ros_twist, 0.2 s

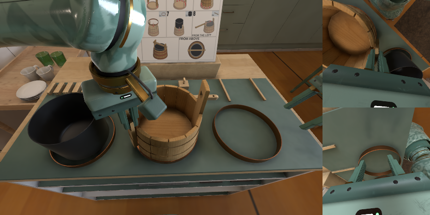R 408 -395 103, 0 33 -94, -100 0 0, 60. L 369 63 153, -1 4 -100, -43 90 4, 9. Base. Camera 202 -3 412, 62 -2 -78, -3 -100 0

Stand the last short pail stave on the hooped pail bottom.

right_twist: {linear: {x: 0.000, y: 0.000, z: 0.000}, angular: {x: 0.00, y: 0.00, z: 0.00}}
right_gripper: {position: 0.060}
left_twist: {linear: {x: 0.015, y: -0.030, z: -0.018}, angular: {x: 0.00, y: 0.00, z: 0.00}}
left_gripper: {position: 0.000}
cmd_vel: {linear: {x: 0.000, y: 0.000}, angular: {z: 0.00}}
